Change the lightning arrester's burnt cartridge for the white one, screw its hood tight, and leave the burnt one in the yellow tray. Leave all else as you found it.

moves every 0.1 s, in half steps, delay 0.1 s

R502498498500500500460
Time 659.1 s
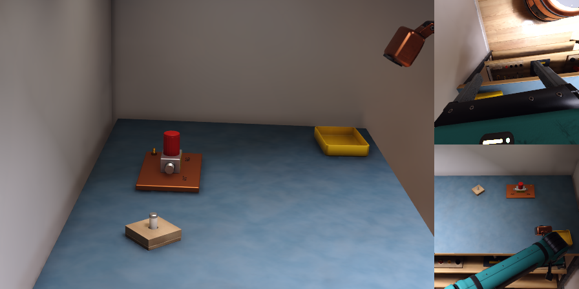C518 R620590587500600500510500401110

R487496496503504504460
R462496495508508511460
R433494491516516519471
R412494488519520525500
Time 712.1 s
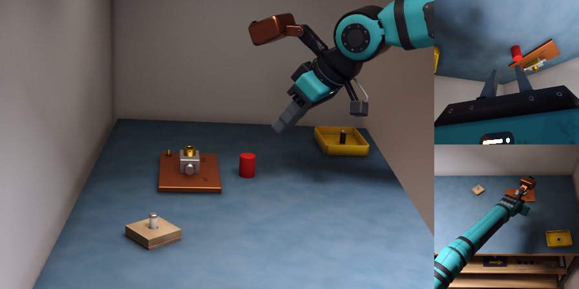C518 R531595563449580531449501414036

R422496389498482502500
R422496391498480502500
R422496391500480502500
R420496391500482502500
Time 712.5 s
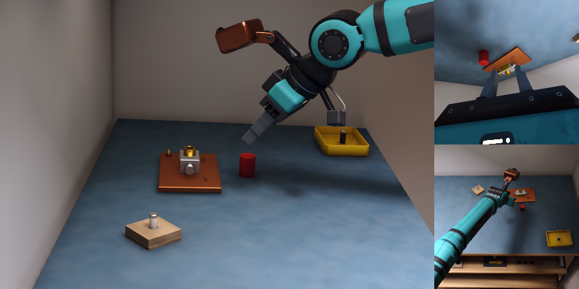C518 R517595544446580525458500409036

R422496391500482502500
R422496391498482502500
R422496391499482504500
R422498391499482504500
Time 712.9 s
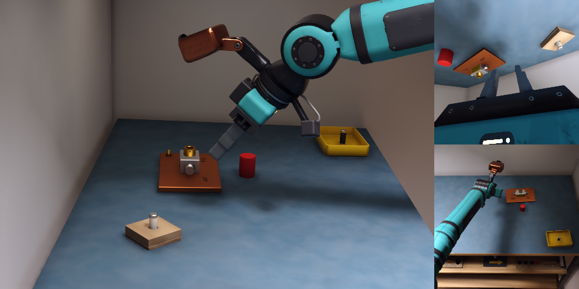C518 R502595525443580519469501405036

R422496391501480504500
R422498393501480504500
R430506403501484504500
R446526423499488504500
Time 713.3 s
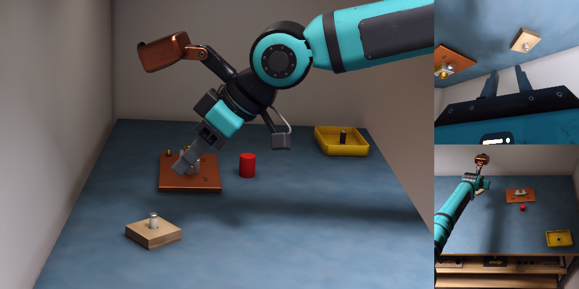C518 R488595505440579513480501402036

R463538448499492504500
R483544473
R494534489
R501518496500498500500
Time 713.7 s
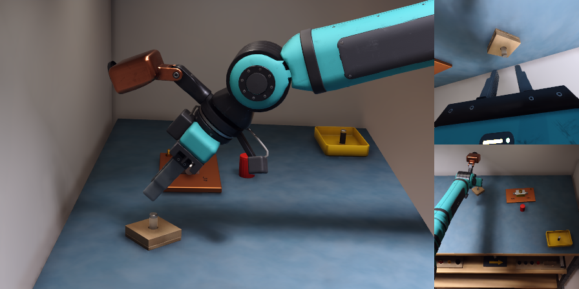C518 R480601495438578509485500401036

hold
hold
hold
R500510500500500500496
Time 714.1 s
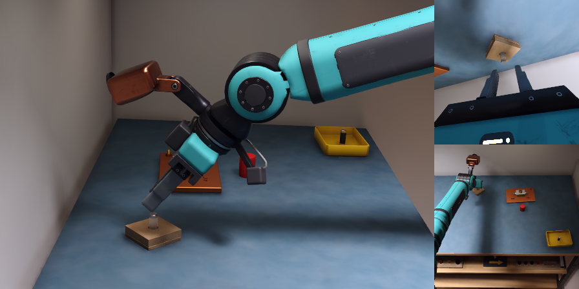C518 R480604494438578509486500401036

R500520502
R500532502
R500532502
R500528502
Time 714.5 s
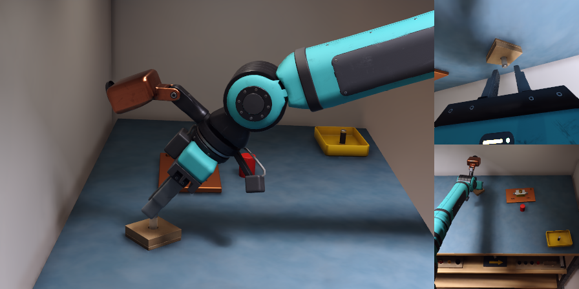C518 R480608495438578509486500401032

R500520500
R502510500
hold
hold
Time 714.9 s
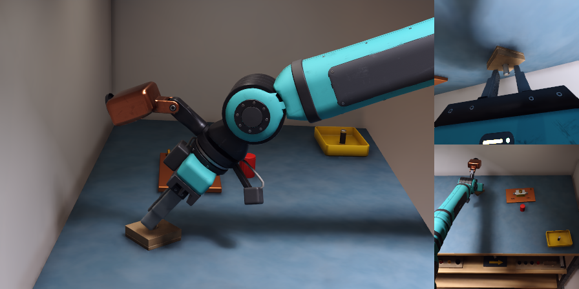C518 R480612495438578509486500401032

hold
R502498500500502500468
hold
hold
hold
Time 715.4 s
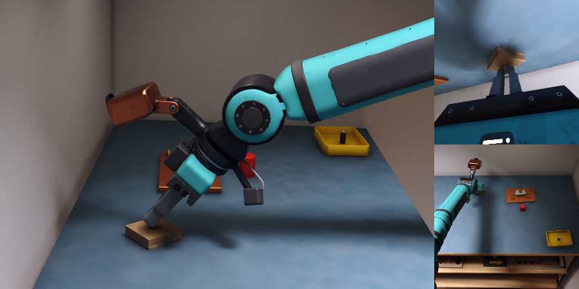C518 R480612495438578509485500401011

hold
hold
R502474498
R502448500
R504418509
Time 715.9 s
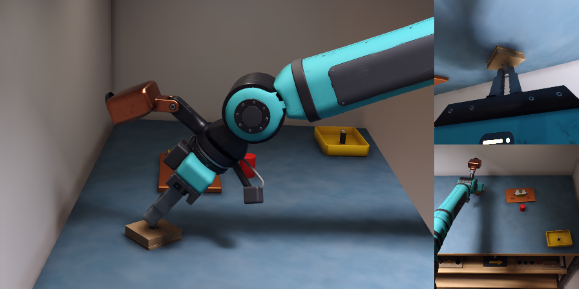C518 R480610495438578509485500401011

R507406525500502500500
R511420555500506500500
R514440585500512500500
R517468611500514500500
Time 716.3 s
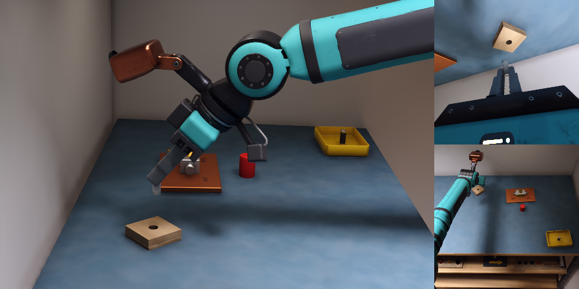C518 R481596501438578510483500401011

R520484624500516500500
R523494630502516500500
R523496630502516500500
R523496630502516500500
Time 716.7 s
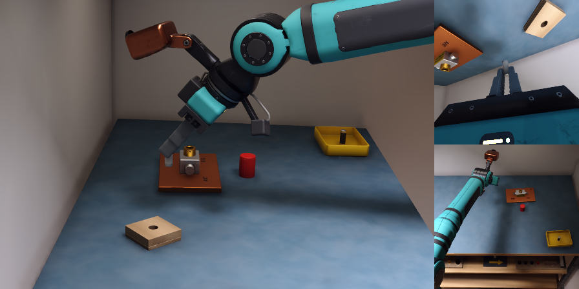C518 R484594523440578516474499403011

R523496630502518500500
R523496630502518502500
R523498628502518502500
R520502614502514502500
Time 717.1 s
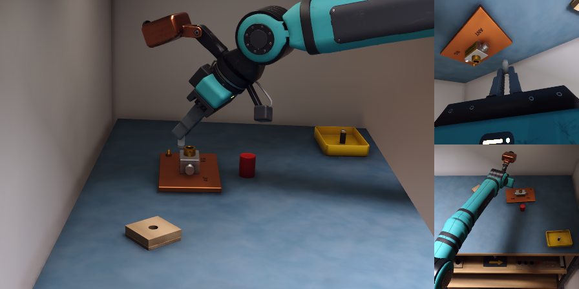C518 R488594546442578522464500407011

R516508593500512500500
R510518561500508500500
R506526533
R504522511502502502500
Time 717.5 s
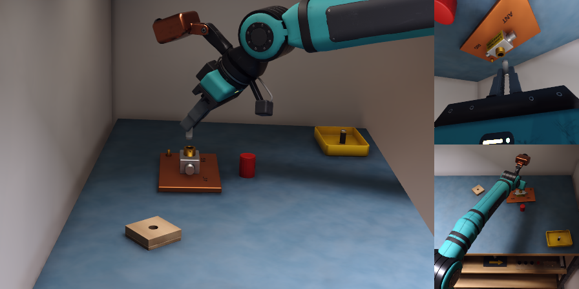C518 R490596562443578526458499409011

hold
hold
R502496498500500500500
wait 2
R502498500
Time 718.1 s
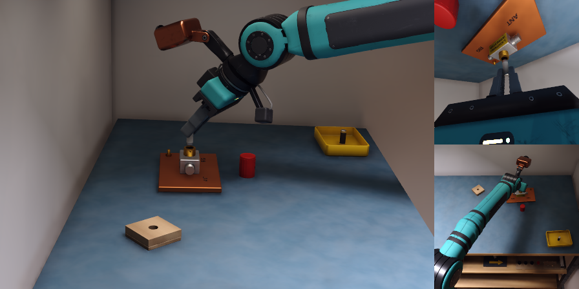C518 R490599563443578527458500409011

R502502500
R502510498
R502516498
hold
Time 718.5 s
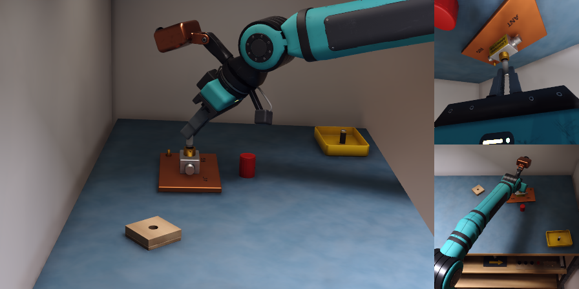C518 R490600563443578527458500409011

hold
hold
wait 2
R502502498
R502508498
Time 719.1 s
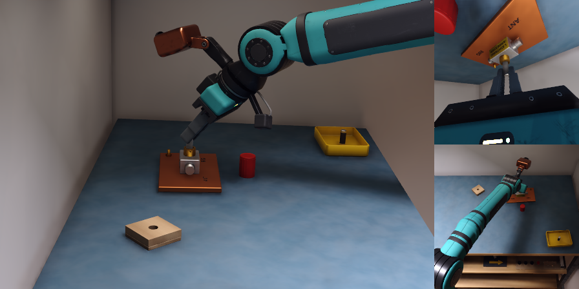C518 R490602563443578527458500409011

R502510498
R502506500
hold
R502498500
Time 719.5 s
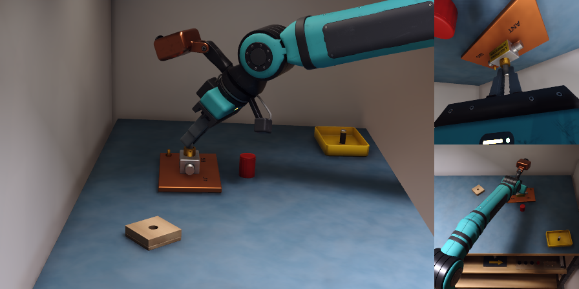C518 R490603563443578527458500409011

hold
hold
R502498498500500500537
hold
hold
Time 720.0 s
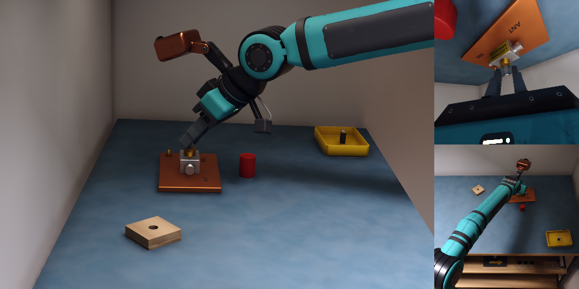C518 R490604563443578527458500409034

hold
R502484500502498498500
R502464500505494495500
R508448498506486491500
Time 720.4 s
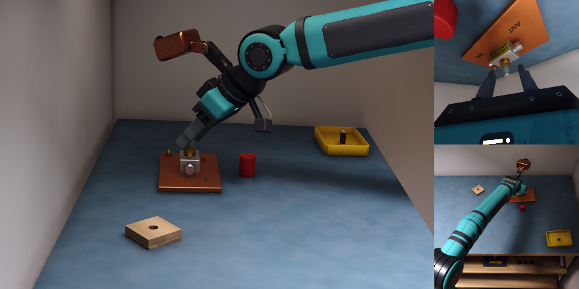C518 R490603563443578527458501409048

R518444499507480482500
R531454500505478475500
R541472502502476469500
R547486503499476465500
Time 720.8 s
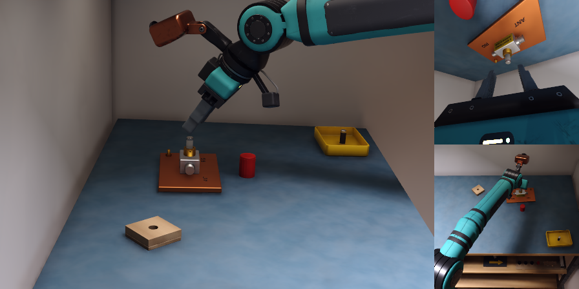C518 R493595563450583524470508405048

R552496504497476466500
R553500502497476466500
R553500502496476466500
R553500502493476465500
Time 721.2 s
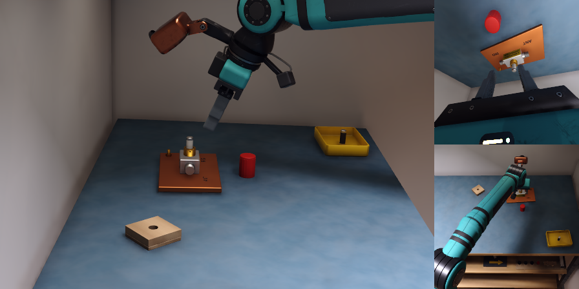C518 R502594564465592516486512402048

R554502504491474465500
R551506502492474467500
R551510502492472469500
R547518501492470469500
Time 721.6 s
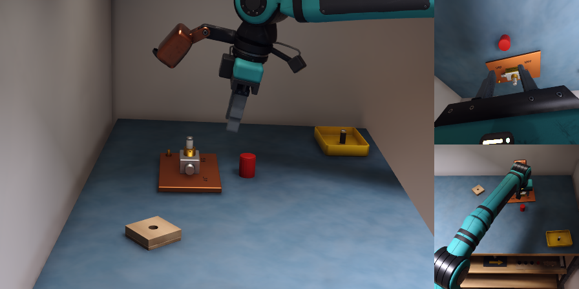C518 R511595564482598508504509400048

R543532502490470471500
R533542502492472477500
R520542500493478485500
R512532498497484493500
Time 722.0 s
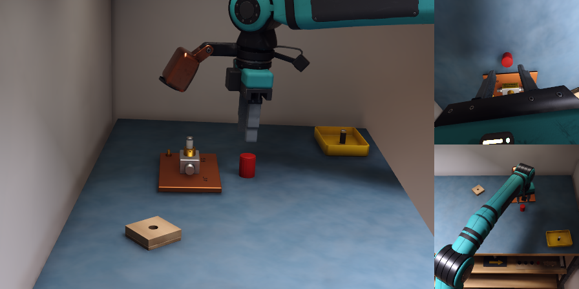C518 R517601565497600501523502403048

hold
hold
hold
hold
R502510498500488500496
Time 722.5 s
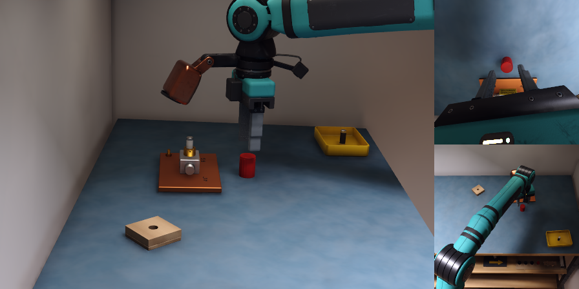C518 R518605565500600500528500404048

R502522498500476500500
R502534498500468500500
R502536498500464500500
R502536498500464500500
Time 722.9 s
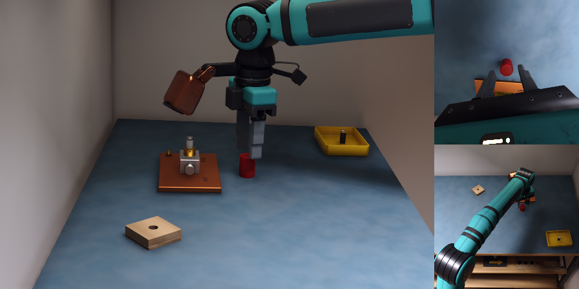C518 R518609565500600500541500409044

R502536498500466500500
R502530498500474500500
R502522500
R502512498500494500500
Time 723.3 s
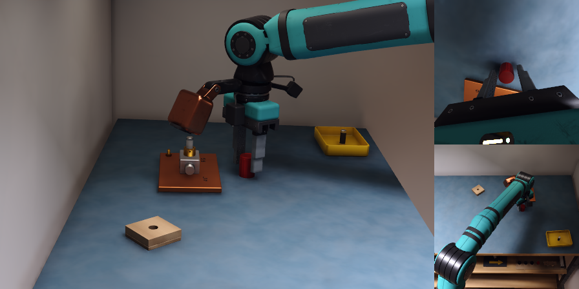C518 R518616565500600500558500419044

hold
R502498498
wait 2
R502496500500500500460
R502496500500500500460
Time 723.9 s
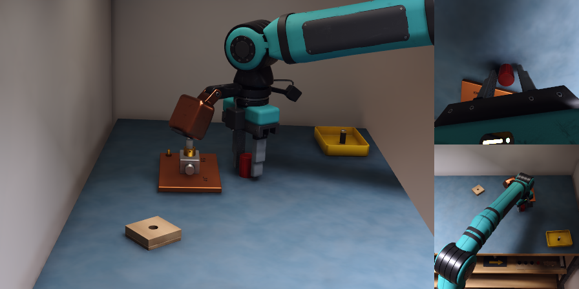C518 R518617565500600500559500419044

R502496500500500500466
hold
R502486498500498502500
R502466498500494502500
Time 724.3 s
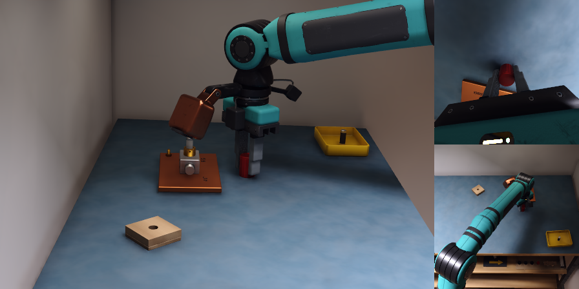C518 R518617565500600500559500419029

R502438498500488500500
R502414498500484500500
R491402498500478500500
R477402496500474500500
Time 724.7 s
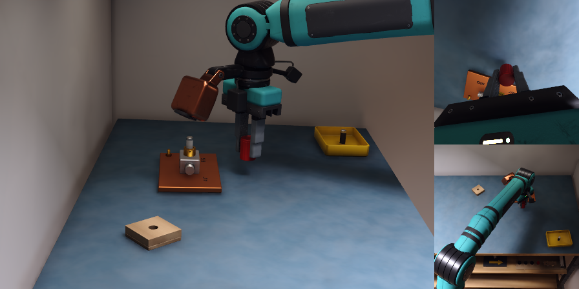C518 R518607565500600500565500424029

R452422495500468500500
R425448492500464500500
R406472490500462500500
R398488489500462500500
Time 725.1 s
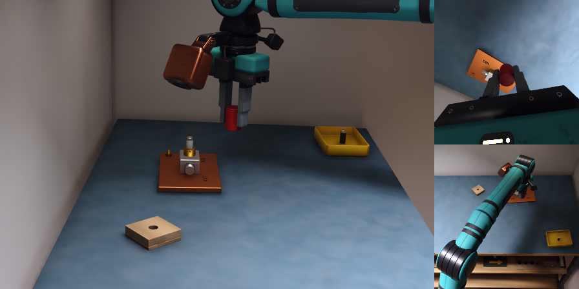C518 R509594564499600500579500438029

R411498491500462500500
R431508491500464500500
R456514494500464500500
R477520496500466500500
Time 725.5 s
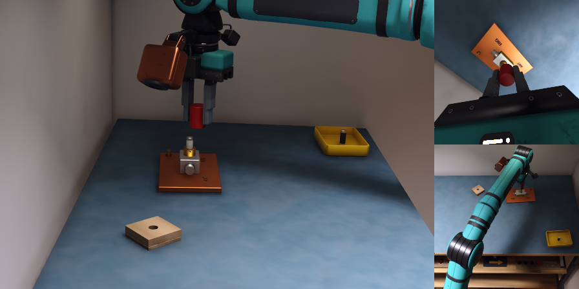C518 R493594562500600499591500458029

R489516498500472500500
R498510498
hold
hold
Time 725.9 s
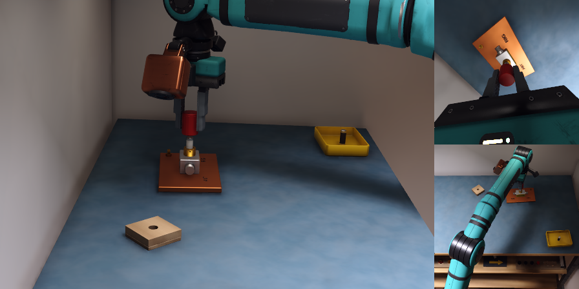C518 R491597562500600499596500472029

hold
R502506498500484502500
R502514498500468502500
R502520498502456500500
R502520498502454500500
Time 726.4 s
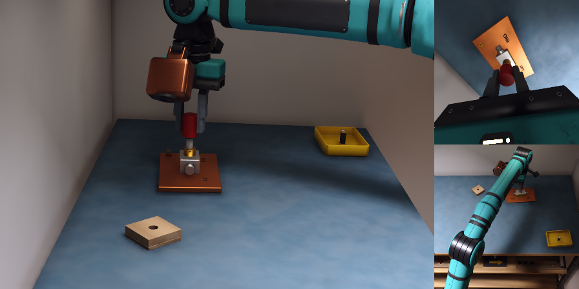C518 R491599562500600499598500480029

R502518498500454500500
R504514499500454500500
R502508500500454500500
R502508498500454500500
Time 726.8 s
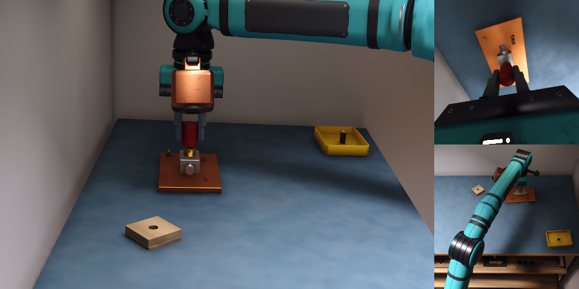C518 R491602562500600500600500509029

R502506498500454500500
R502504498500454500500
R502502500500454500500
R502502500500454500500
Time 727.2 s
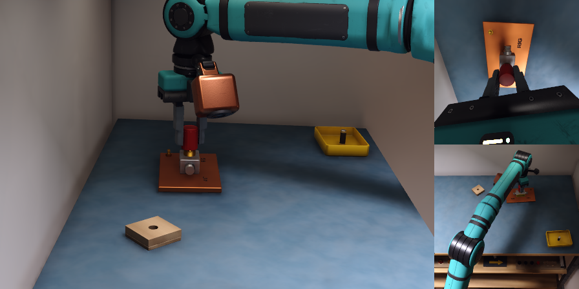C518 R491604562500600500593500537029

R502504500500454500500
R502502498500454500500
R502502498500454500500
R502502498502456500500
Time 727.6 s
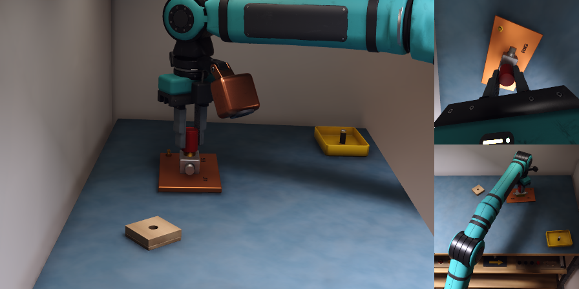C518 R491605562500600499579500562029

R502502498502470500500
R502502498
hold
hold
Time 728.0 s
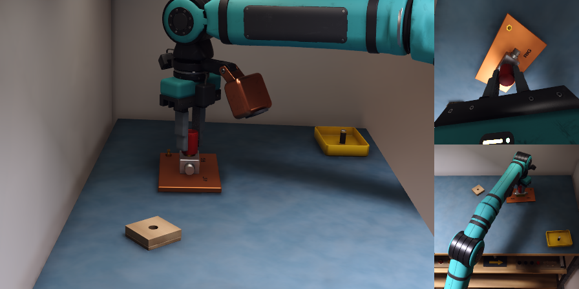C518 R491606562500600500565500576029

R502500498500546500500
R502500500500592500500
R502500500500624500500
R502500500500632500500
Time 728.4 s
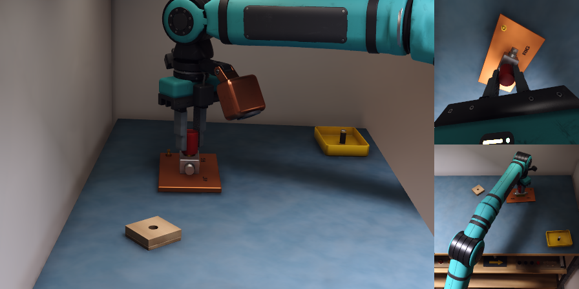C518 R491606562500600500580500559029

R502500498500634500500
R502500498500636500500
R502500498500636500500
R502500498500636500500
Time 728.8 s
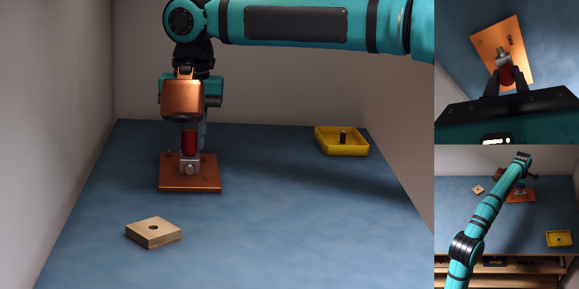C518 R491606562500600500599500483029

R502500498500636500500
R502500498500636500500
R502500498500636500500
R502500498500634500500
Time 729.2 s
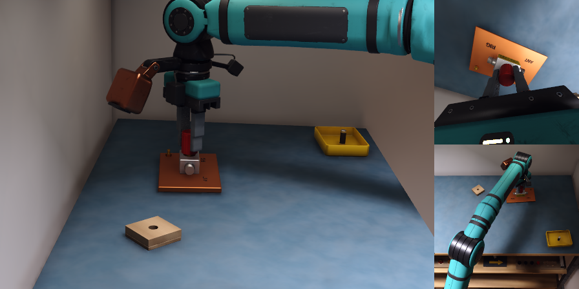C518 R491606562500600500554500416029

R502500498500634500500
R502498498500634500500
R502498498500636500500
R502498498500636500500
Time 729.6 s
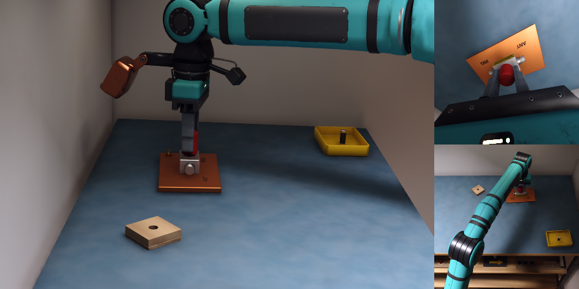C518 R491606562500600500476500403029

R502498498500634500500
R502498500500634500500
R502498500500634500500
R502498500500634500500
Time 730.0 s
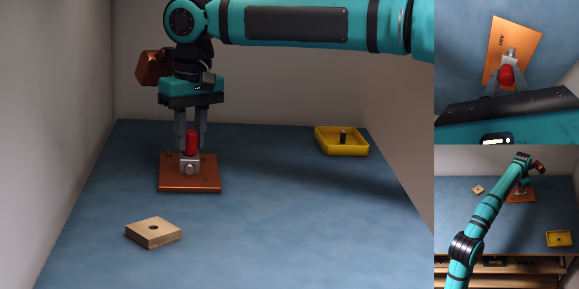C518 R491606562500600500412500453029

R502498498500632500500
R502498498500632500500
R502498498500634500500
R502498498500634500500
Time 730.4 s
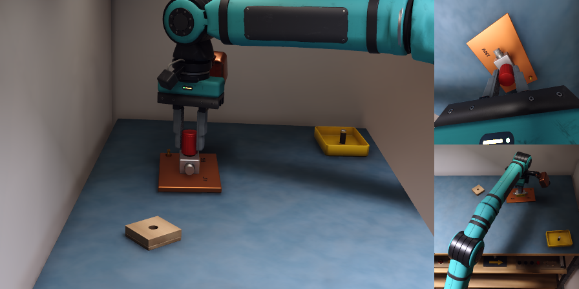C518 R491606562500600500405500532029

R502498500500634500500
R502498500500632500500
R502498500500634500500
R502498500500626500500
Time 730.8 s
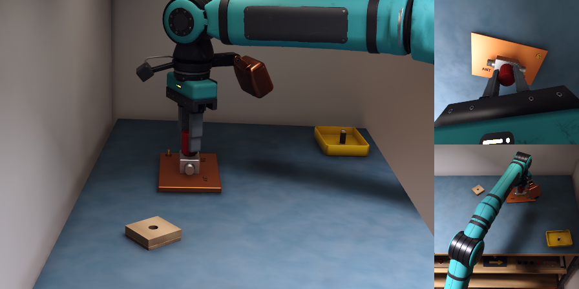C518 R491606562500600500460500591029

R502498498500588500500
R502498498500544500500
hold
hold
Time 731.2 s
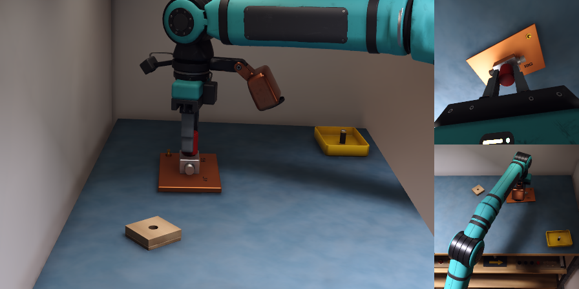C518 R491606562500600500517500599029

hold
R502498500500498500511
hold
hold
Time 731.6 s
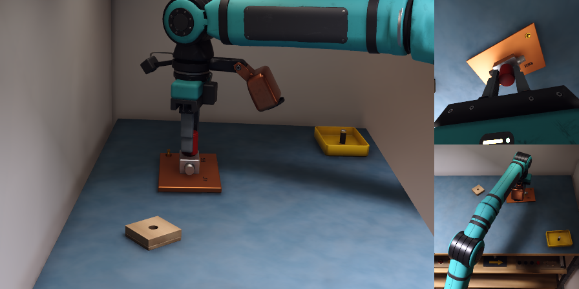C518 R491606562500600500518500598040

hold
R504496497500494500500
R502496498500454500500
R502496498500410500500
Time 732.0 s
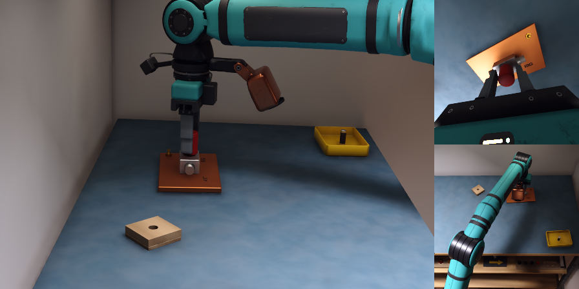C518 R491606562500600500515500599040

R502496498500378500500
R502496498500368500500
R504496497500364502500
R502496500500364502500
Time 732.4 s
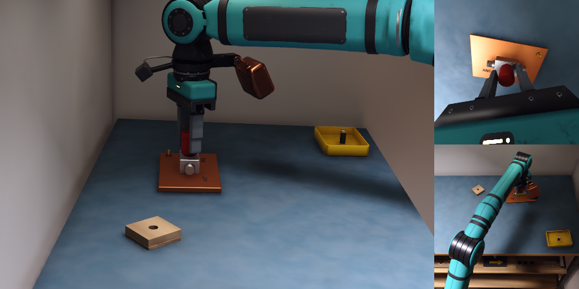C518 R491606562501600499446501584040

R504496499502364502500
R502496500502364502500
R502496498502364500500
R502496498500364500500
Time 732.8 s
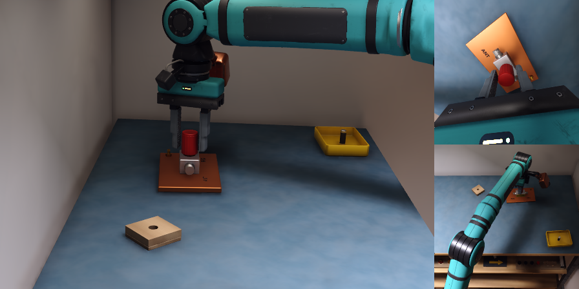C518 R491606562500600500401500515040

R502496498500366500500
R504496499500366502500
R504496499500366502500
R502496498500364502500
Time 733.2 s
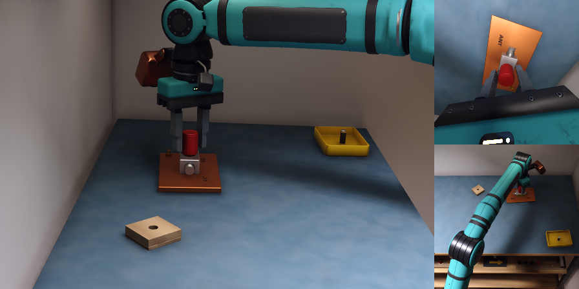C518 R491606562501600500422501437040

R502496498500364500500
R502496498498364500500
R502496500498366500500
R502496500498366500500
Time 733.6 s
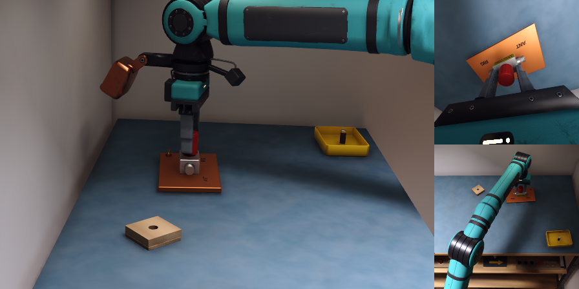C518 R491606562500600500494500400040

R502496500500364500500
R502496498500364500500
R502496498500364500500
R502496498498366500500
